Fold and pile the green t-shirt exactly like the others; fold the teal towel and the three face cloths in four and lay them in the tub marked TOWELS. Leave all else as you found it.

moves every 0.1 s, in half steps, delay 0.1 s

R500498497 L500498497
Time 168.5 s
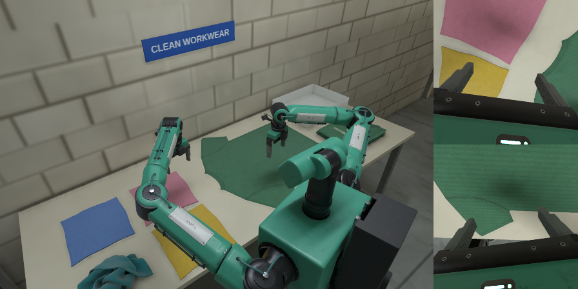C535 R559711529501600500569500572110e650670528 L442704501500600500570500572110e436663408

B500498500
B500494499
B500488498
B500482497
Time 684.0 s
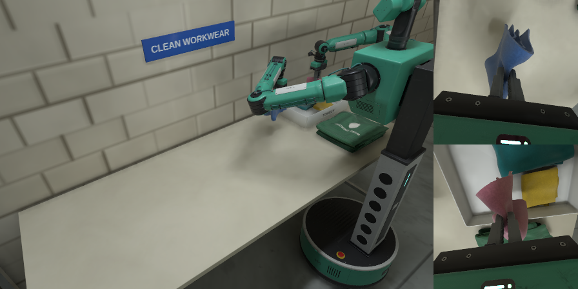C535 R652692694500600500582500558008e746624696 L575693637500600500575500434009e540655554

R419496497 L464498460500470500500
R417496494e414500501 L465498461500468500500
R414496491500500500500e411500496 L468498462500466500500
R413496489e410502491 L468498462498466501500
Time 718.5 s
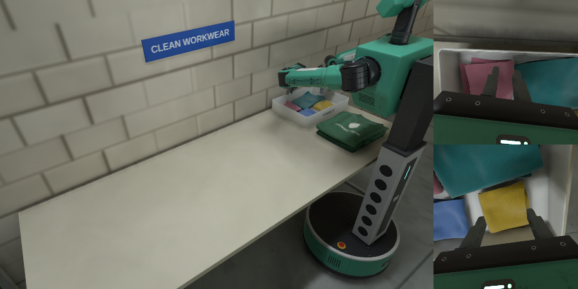C535 R681725715500600500585500553072e767640705 L618728724485593533590500544025e588656622

R494546502 L497540500e520522502
R497544500 L499536498e520520502
R499540498 L500532497
R499536496 L499530496
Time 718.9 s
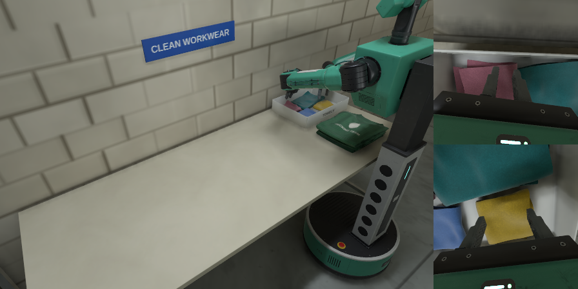C535 R679735716500600500584500555072e764644705 L617737725485593534590499544025e591660623

R500530497 L499528496
R500520497 L499518496
R499510498 L500508497
R498506497 L500506497
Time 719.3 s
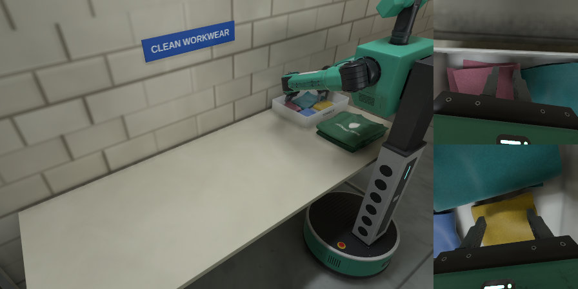C535 R679743716500600500584500555072e762648704 L617743725485593534590499544025e593663622

R499508496 L499508496
R500510497 L499508496
R500512497 L500510497
R500512497 L500510497
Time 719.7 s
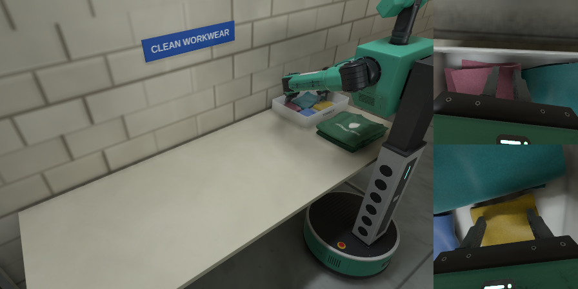C535 R679745716500600500584500555072e761650704 L617745725484593534590499544025e595665622

R500512497 L500510497
R499512498 L500510497
R499510498 L500510497
R500510497 L499510496
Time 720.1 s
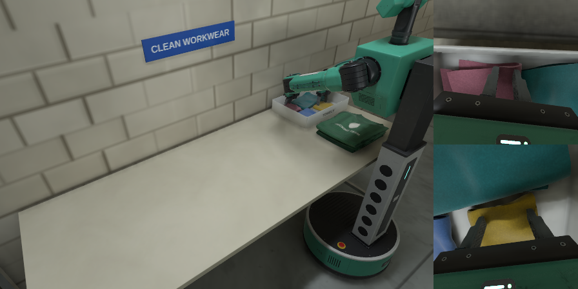C535 R679748716500600500584500555072e761651704 L617748725484593534590499544025e596666623

R500510497 L499510496
R500510497 L499508496
R500508497 L498508497
hold
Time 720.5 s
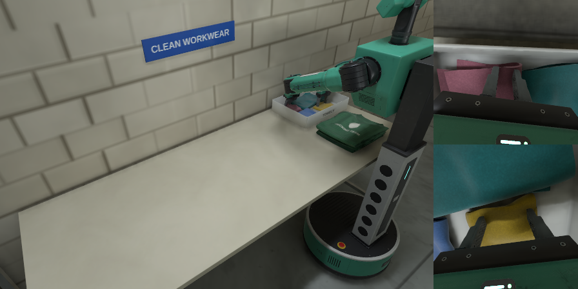C535 R679750716500600500584500555072e760652704 L617749725484593534590499544025e597667622

hold
hold
R499486496 L499488496
R500468497 L499470496
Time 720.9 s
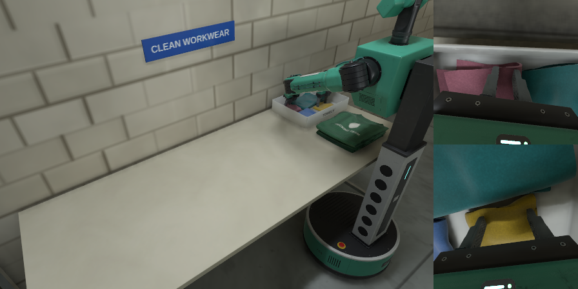C535 R679750716500600500584500555072e760652703 L617750725484593534590499544025e597667623

R499456498 L499456498e485476504
R499448498e505472506 L500448497e484470505
R500442497 L502442496
R499440496 L501440494
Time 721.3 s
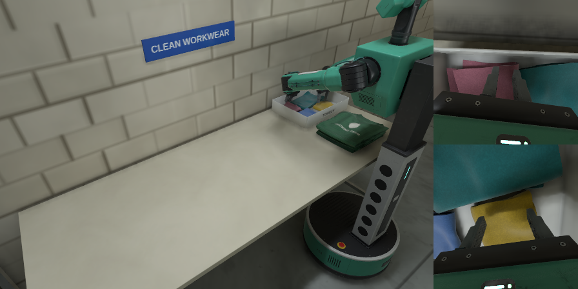C535 R679741716500600500584500555072e762648704 L617741725484593534590499544025e593663623

R500438497 L499436493
R499432498 L502434493
R499430498 L503430490
R500428497 L505428486e480462500
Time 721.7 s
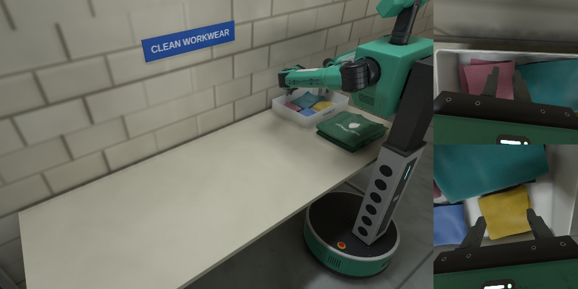C535 R679727716499600500584500555072e765641705 L618727724484593534590499544025e588657622

R511428489 L508430478499498498500
R523434477500504500500 L513436467496498498500
R537444469500508500500 L521444456492498496500
R545452463499508498500 L526452445491496495500
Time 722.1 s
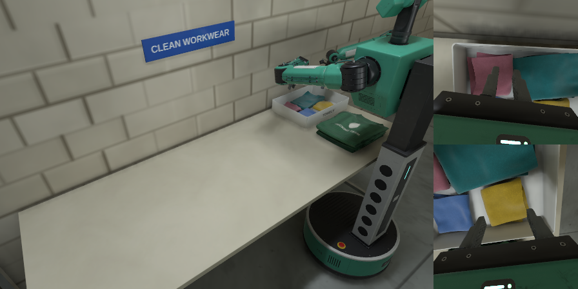C535 R682713713499600500585500553072e771635705 L620713719485593532590499544025e582649621

R551460458499508498500 L531462438489496493500e480482490
R554468456500510500500e552482482 L529468437488496494500
R554472456500510500500 L528472435488496494500
R556472454499510498500 L530474434488496494500
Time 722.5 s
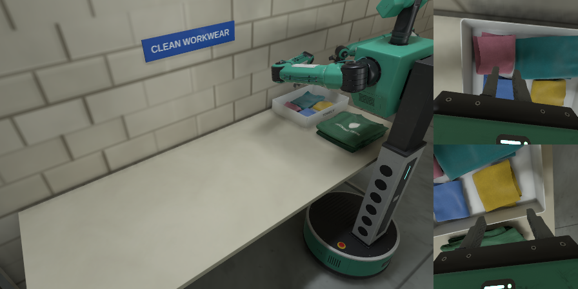C535 R694706705499600500588501547072e783631701 L626705706488596524588499547025e577645618

R556474454499510498500 L530478434488496494500
R554478456500510500500 L531480435488496494500
R553480457500510500500 L529482437488496491500
R551482458500508497500 L529482440489496493500
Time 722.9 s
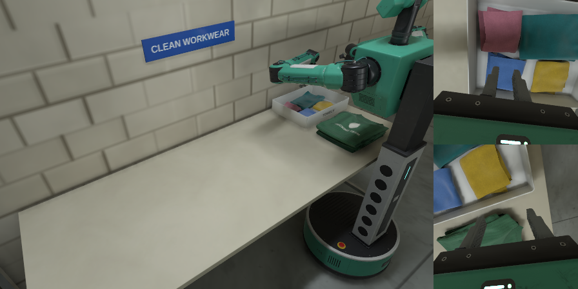C535 R707700694499600500592501539072e798628693 L634700691493599515587499550025e573645615

R549482459500508497500 L527484441488496494500e494496495
R546482462500508500500 L526484445488496494500
R545484463500508500500 L522484447491496495500
R543484464499508498500 L522484450491496495500
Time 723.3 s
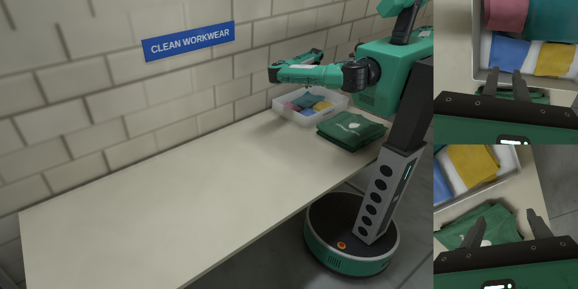C535 R716697687499600501594500535072e806627688 L639697681496600508585499552025e572644613

R538486468499508498500 L522486453492496496500
R535486470500506500500 L520488457492498496500
R532488473500506500500 L518488461492498496500
R527488476500506500500 L515488468495498496500
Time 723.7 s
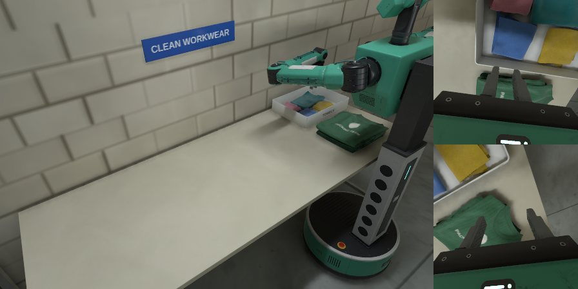C535 R725694680499600500596500529072e817627679 L643694670499600502584500555025e570645612

R515492483 L508492478496498498500
R504496492
hold
hold
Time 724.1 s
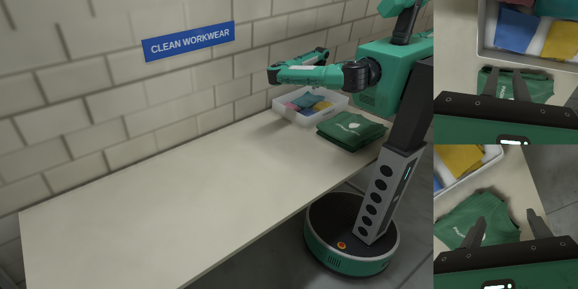C535 R727693678499600500596501528072e819626676 L645693668500600500583500555025e570645612

hold
hold
L494498479500500500540
L487496460500500500540
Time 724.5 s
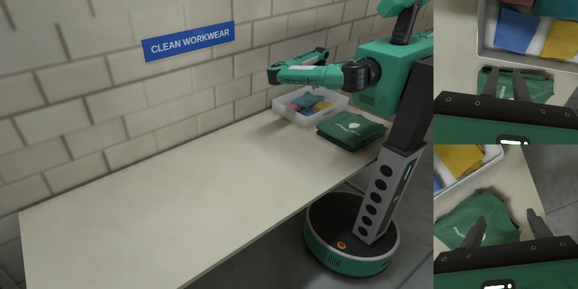C535 R727693678499600500596500528072e819626676 L645693668500600500583500555025e570645612

R499498496 L480496448502500499540e470496468
R499498496 L477496442502500499536
L475494436
L474494431
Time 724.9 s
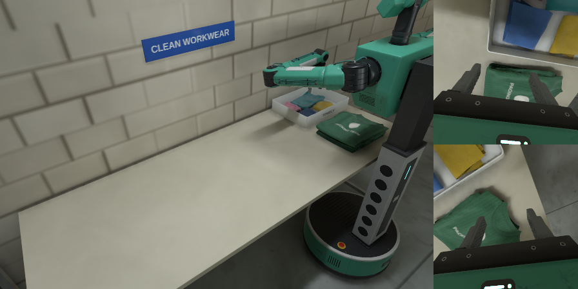C535 R727693678499600500596500528072e819626676 L640693657500600501583499555091e564645605

L472494428
L471494426
L471494426
L473496430
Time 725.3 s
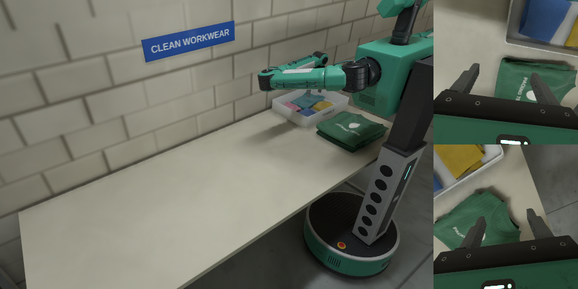C535 R727693678499600500596501528072e819626676 L634692642500600501583499555091e556645594

L476496433
L478496439
L480496448
L483496455
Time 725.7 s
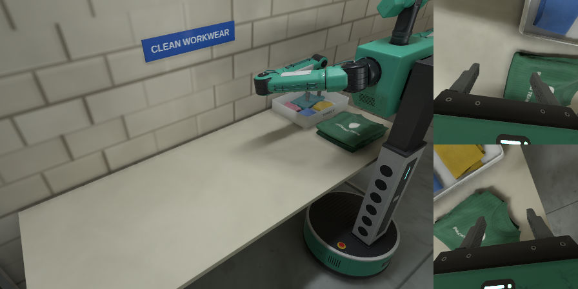C535 R727693678499600500596501528072e819626676 L629691628500600501583499555091e550645582

L489496473
hold
hold
hold
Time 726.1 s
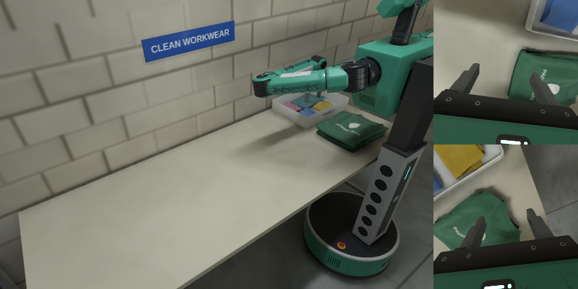C535 R727693678500600500596500528072e819626676 L627691624500600501583499555091e547644576

hold
hold
hold
hold
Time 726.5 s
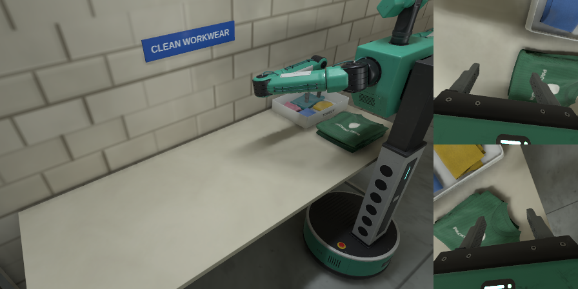C535 R727693678500600500596500528072e819626676 L627691624500600500583500555091e547644576

hold
hold
hold
hold
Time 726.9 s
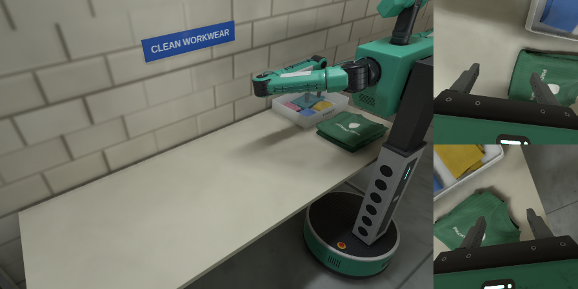C535 R727693678500600500596500528072e819626676 L627691624500600500583500555091e547644576

done
